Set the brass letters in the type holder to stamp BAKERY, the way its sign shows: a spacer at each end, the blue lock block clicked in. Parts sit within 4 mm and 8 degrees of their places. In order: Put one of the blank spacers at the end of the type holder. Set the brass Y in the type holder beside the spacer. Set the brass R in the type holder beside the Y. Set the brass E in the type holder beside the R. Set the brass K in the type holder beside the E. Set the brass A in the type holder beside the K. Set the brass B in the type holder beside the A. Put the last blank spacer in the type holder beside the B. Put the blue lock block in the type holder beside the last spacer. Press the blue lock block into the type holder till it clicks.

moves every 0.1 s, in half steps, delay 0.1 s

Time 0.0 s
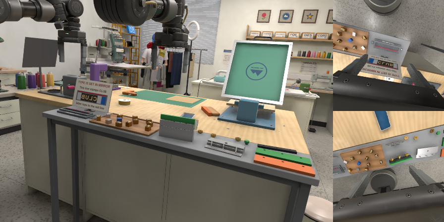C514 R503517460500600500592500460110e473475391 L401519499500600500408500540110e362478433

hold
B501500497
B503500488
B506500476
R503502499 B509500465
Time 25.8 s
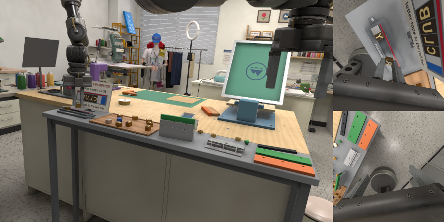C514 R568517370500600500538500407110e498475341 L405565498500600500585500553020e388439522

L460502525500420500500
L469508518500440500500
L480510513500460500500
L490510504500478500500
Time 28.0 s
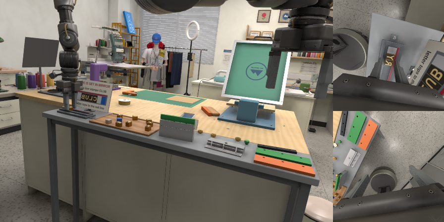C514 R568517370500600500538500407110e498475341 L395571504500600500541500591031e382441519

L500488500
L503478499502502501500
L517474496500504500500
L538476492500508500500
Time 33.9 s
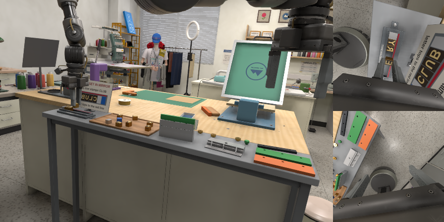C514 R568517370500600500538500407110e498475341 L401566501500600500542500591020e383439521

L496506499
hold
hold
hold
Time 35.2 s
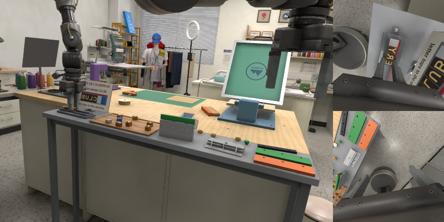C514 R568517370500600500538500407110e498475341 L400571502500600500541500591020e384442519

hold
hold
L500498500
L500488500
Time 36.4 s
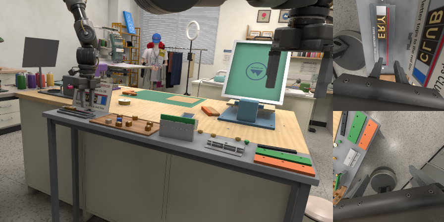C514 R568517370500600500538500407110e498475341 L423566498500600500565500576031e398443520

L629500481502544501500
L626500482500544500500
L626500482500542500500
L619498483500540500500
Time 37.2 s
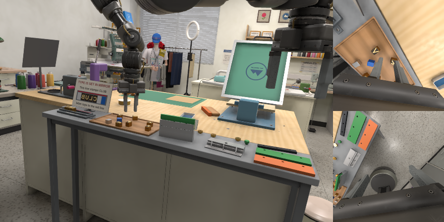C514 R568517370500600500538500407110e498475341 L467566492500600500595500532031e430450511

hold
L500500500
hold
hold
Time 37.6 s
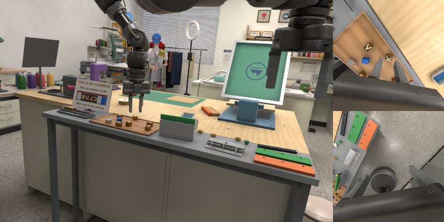C514 R568517370500600500538500407110e498475341 L471566492500600500596500528031e433450510

L500508500
L500516500
L498526499
L500530500
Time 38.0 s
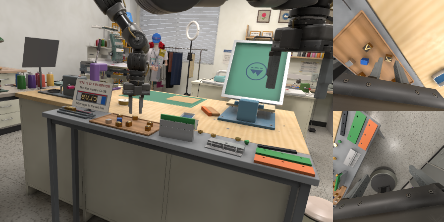C514 R568517370500600500538500407110e498475341 L471568492500600500596500528031e433451509

L500524500
L501514498502500501469
hold
L500502500
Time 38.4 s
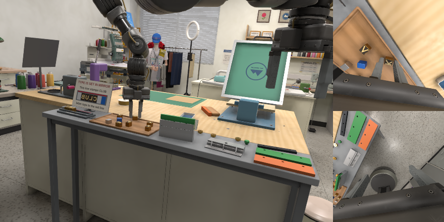C514 R568517370500600500538500407110e498475341 L471572491500600500596500528021e434454506

hold
L500498500
L500488500
L497474501500498500500
L490462503500496500500
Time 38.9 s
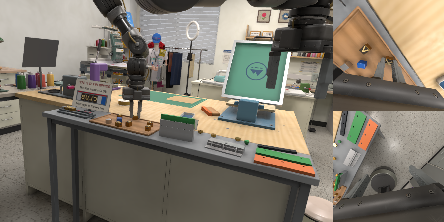C514 R568517370500600500538500407110e498475341 L471571492500600501596500528020e434453507

L480458503500492500500
L446472506500480500500
L414486511498468499500
L385498512498460499500e409486534
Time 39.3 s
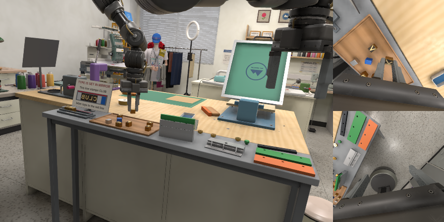C514 R568517370500600500538500407110e498475341 L466565492500600501594500535020e428449512

L378500513500456500500e406482531
L369500514500452500500e401480527
L371500515500452500500
L374498514500454500500
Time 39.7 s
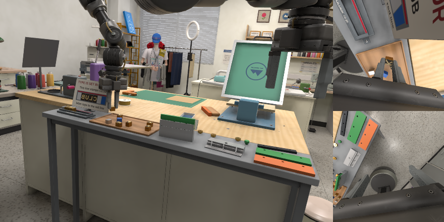C514 R568517371500600500538500407110e498475341 L442565495500600500579500561020e409446518

L376500513500454500500
L384500514500458500500
L398504513500464500500
L421508509500472500500
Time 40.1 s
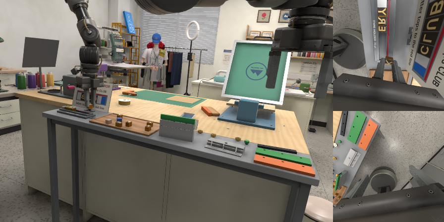C514 R568517370500600500538500407110e498475341 L417565498500600500556500583020e391441521

L446510506500480500500
L471510503500490500500
L487510501500496500500
hold
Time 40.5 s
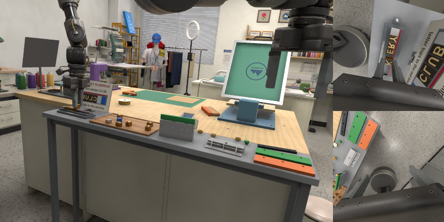C514 R568517370500600500538500407110e498475341 L404567500500600500542500591020e384440520

hold
L500500500
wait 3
L500504500
L500508500
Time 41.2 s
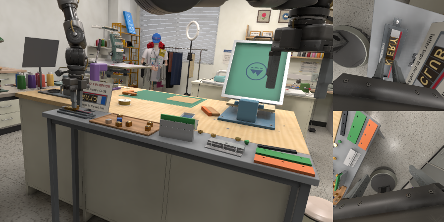C514 R568517370500600500538500407110e498475341 L404567500500600500542500591020e384440520

L500512500500498500500
L500514500
L497512501
L495508502
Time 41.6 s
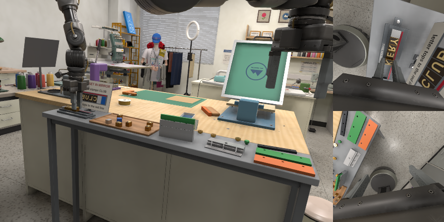C514 R568517370500600500538500407110e498475341 L404570500500600500541500591020e385442519

L496504500
L498502499500500500511
hold
hold
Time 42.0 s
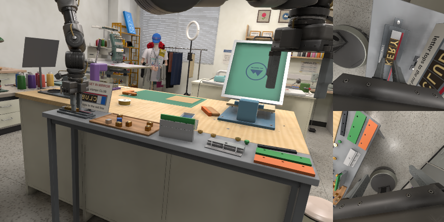C514 R568517370500600500538500407110e498475341 L403571500500600500541500591026e385443519

hold
L500498500
L500490500
L503478499500502500500e503482510
L517474494500510500500
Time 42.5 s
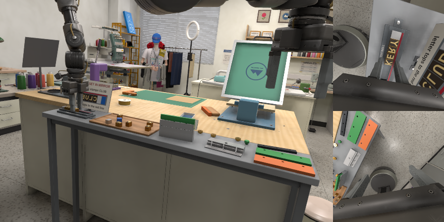C514 R568517370500600500538500407110e498475341 L403570500500600500541500591031e385443519

L541476489500522500500
L576486477500540500500
L607494465500558500500
L625500462500566500500
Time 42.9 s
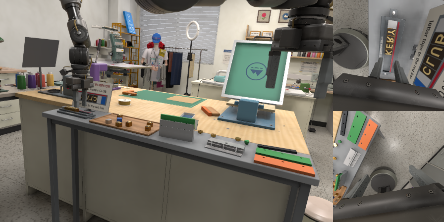C514 R568517370500600500538500407110e498475341 L411566497500600500555500584031e389441521

L630500462500568500500
L630500460500570500500e609528481
L629500459502570501500
L632500461502570501500
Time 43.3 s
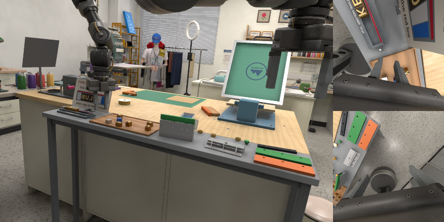C514 R568517370500600500538500407110e498475341 L437566490500600500587500549031e407447518

L630498460500570500500
L629498459499570502500
L626500460500568500500
L619500462500564500500
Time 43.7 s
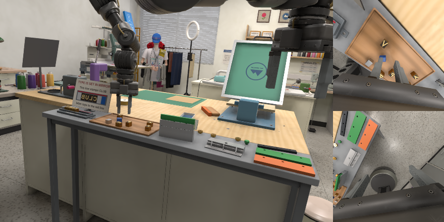C514 R568517370500600500538500407110e498475341 L467566480500600500600500495031e436451507

L603500468500556500500
L579498476500542500500
L554498483500530500500
L530498490501516498500
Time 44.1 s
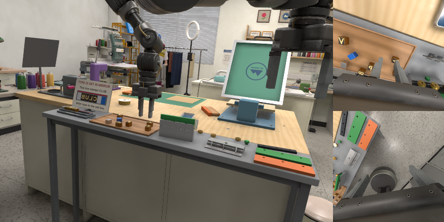C514 R568517370500600500538500407110e498475341 L485566475500600500593500463031e449451499

L512500496501506498500
hold
L500500500500500500500
hold
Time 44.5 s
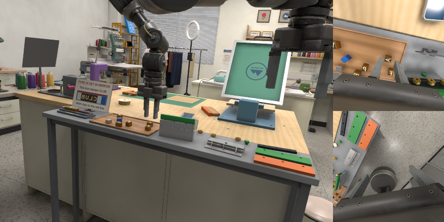C514 R568517370500600500538500407110e498475341 L489566473500600500590500456031e452451497

L500500500
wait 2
L498508499500504500500
L498516499500506500500
L500526500
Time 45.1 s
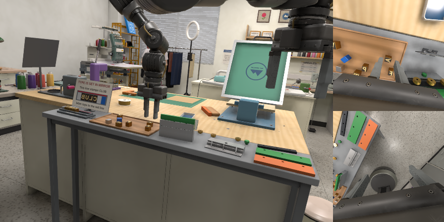C514 R568517370500600500538500407110e498475341 L489566473500600500589500455031e452451496

L500530500500502500500
L501524498
L500514500500500500469
L500506500
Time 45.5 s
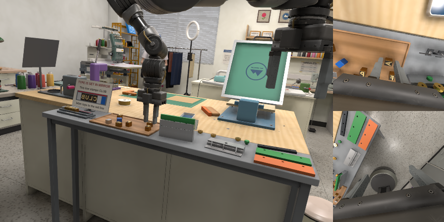C514 R568517370500600500538500407110e498475341 L489572473500600500588500453031e453455493

hold
hold
hold
hold
L500498500e506494502
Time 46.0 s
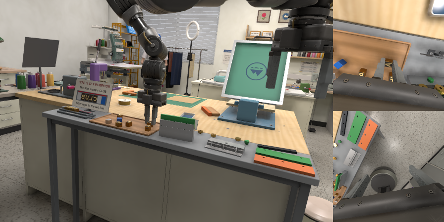C514 R568517370500600500538500407110e498475341 L489573473500600500588500453020e453455492

L500486500
L498472499
L492462503500504500500
L478460506500512500500
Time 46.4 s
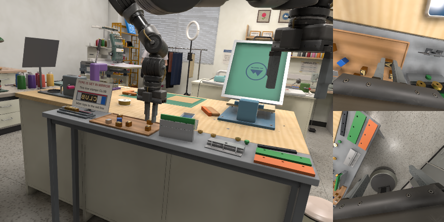C514 R568517370500600500538500407110e498475341 L488569473500600500588500453020e453453494

L446472517500530500500
L412486527500548500500
L384498535500560500500
L373500537500566500500
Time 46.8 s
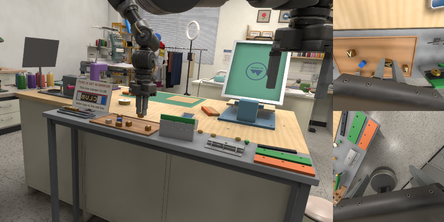C514 R568517370500600500538500407110e498475341 L476564477500600500574500433020e447448504

L368500539499570502500
L370500538499570502500e416480548
L371500536500570500500e400486544
L369500536500570500500e387490539
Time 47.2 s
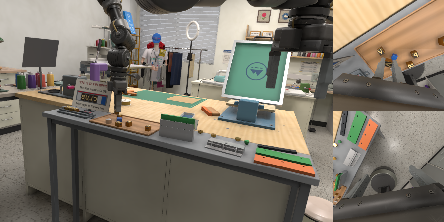C514 R568517370500600500538500407110e498475341 L450564485500600500534500406020e432443515

L370500538500570500500e390486533
L372500539500570500500e393482526
L383500535498564499500e411482518
L397502532500556500500e418486510
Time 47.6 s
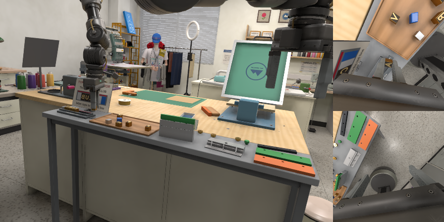C514 R568517371500600500538500407110e498475341 L424565493500600500487500401020e410440522

L421506524500544500500e443496503
L446510515500530500500
L471512508500518500500
L488510504
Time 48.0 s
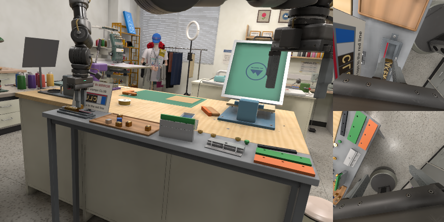C514 R568517370500600500538500407110e498475341 L409566497500600500460500408020e398438523

hold
L500502500
hold
hold
L501500498
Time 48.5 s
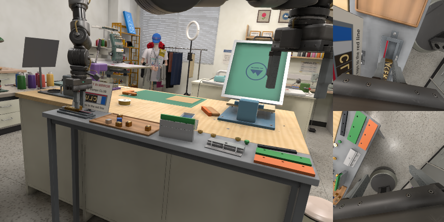C514 R568517370500600500538500407110e498475341 L408567498500600500459500409020e398439522

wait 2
L500502500
L500508500
L500512500
L497514501
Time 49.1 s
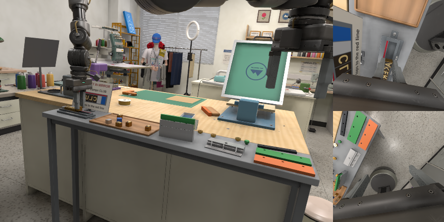C514 R568517370500600500538500407110e498475341 L408569498500600500459500409020e399441522

L497512503
L495508502
L496504500
L497502501500500500511
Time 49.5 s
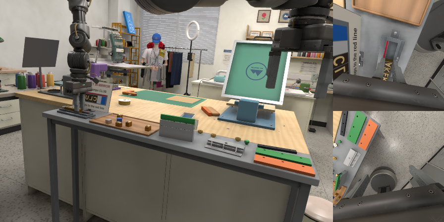C514 R568517370500600500538500407110e498475341 L407571498500600500459500409020e399442521

hold
L500500500
hold
hold
